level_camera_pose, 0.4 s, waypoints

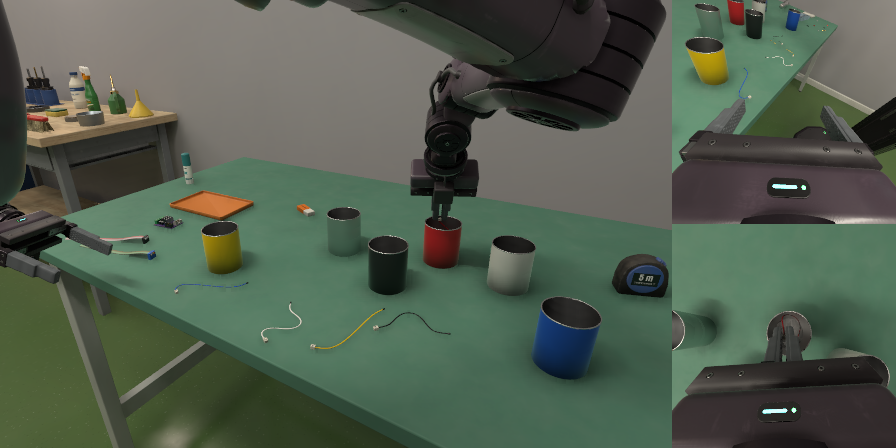R 191 316 746, 11 88 47, 98 -2 -19, 5. L -419 318 595, 91 38 -18, -13 -14 -98, 110. Camera 421, -1 41 91, 100 3 0
R548579437511588547598498481005 L395580399591538482487486402110

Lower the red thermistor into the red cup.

R549580437511588546598498481000
